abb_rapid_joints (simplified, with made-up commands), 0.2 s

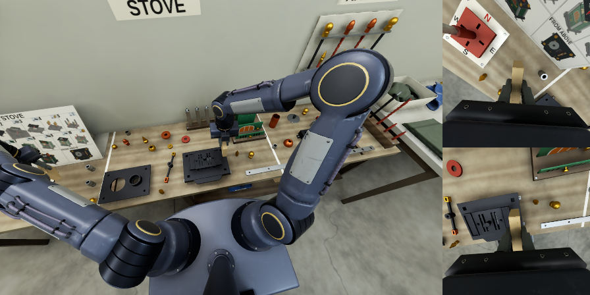R joints -17 27 6 110 -27 54 45, 404 -98 198, 0 0 -100, -9 -100 0, 20. L joints 48 59 -2 20 -11 86 -13, 456 704 147, 0 0 -100, 61 -80 0, 20. Torso joints 476. Base. Camera 41 -11 755, 52 -11 -85, -20 -98 0
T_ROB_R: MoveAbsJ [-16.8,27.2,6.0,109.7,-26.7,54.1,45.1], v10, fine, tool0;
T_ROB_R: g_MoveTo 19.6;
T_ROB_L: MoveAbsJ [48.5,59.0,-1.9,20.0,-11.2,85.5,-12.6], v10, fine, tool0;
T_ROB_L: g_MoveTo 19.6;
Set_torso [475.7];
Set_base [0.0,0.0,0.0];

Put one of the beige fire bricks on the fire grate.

T_ROB_R: MoveAbsJ [-19.3,31.7,6.7,110.1,-28.4,51.0,46.2], v200, fine, tool0;
T_ROB_R: g_MoveTo 0.0;
T_ROB_L: MoveAbsJ [48.4,58.9,-1.9,20.1,-11.2,85.5,-12.6], v10, fine, tool0;
T_ROB_L: g_MoveTo 0.4;
Set_base [-0.2,0.2,0.0];
